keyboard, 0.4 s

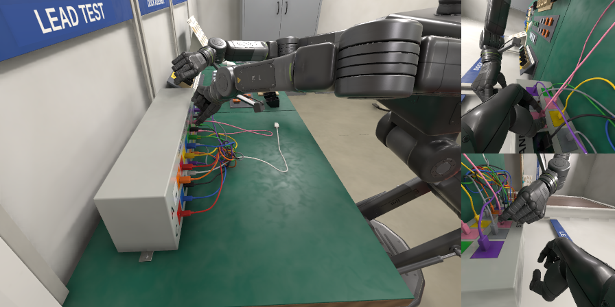R -189 247 766, -81 47 -34, 17 -38 -91, 6, tips 17 32 106, 18 62 108, 6 43 74, -10 40 66, -21 39 59. L -104 330 676, -61 79 4, 4 9 -100, 3, tips 15 -33 124, 16 -58 125, 7 -45 63, -10 -44 55, -22 -42 51. Base. Camera 431, -1 56 83, 100 2 0

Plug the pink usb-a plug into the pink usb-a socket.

R> x1 L> a3 x3
